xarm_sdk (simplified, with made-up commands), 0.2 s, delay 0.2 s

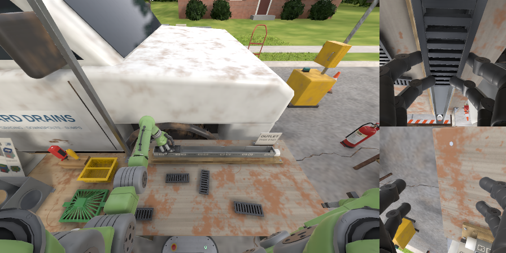R 237 -642 1041, 16 -42 -89, 5 91 -42, 95, tips 19 -55 147, 18 56 147, -18 56 147, -18 -55 147. L 612 126 951, 1 -42 -91, 100 1 1, 51, tips 18 36 147, 18 -31 147, -18 -17 145, -18 18 145. Base. Head 0 45. Camera 114 -1 1655, 71 0 -71, 0 -100 0
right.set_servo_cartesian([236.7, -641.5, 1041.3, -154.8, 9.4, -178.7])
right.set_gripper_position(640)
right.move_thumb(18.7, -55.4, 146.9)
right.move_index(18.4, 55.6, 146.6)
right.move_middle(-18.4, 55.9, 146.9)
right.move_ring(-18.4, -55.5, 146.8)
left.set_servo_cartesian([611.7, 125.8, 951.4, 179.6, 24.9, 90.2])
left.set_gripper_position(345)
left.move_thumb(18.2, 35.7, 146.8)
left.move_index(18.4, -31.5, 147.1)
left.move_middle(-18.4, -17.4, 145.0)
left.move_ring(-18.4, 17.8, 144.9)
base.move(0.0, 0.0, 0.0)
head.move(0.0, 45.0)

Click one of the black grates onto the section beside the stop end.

right.set_servo_cartesian([237.0, -641.3, 1041.4, -154.8, 9.4, -178.7])
right.set_gripper_position(645)
right.move_thumb(18.6, -56.1, 147.0)
right.move_index(18.4, 55.9, 146.6)
right.move_middle(-18.4, 56.2, 146.8)
right.move_ring(-18.4, -55.8, 146.7)
left.set_servo_cartesian([611.8, 124.8, 943.2, 179.6, 20.2, 90.2])
left.set_gripper_position(240)
left.move_thumb(18.1, 24.6, 145.0)
left.move_index(17.4, -13.8, 143.5)
left.move_middle(-18.4, -12.6, 143.5)
left.move_ring(-18.4, 13.0, 143.4)
base.move(0.0, 0.1, 0.0)
head.move(0.1, 45.0)
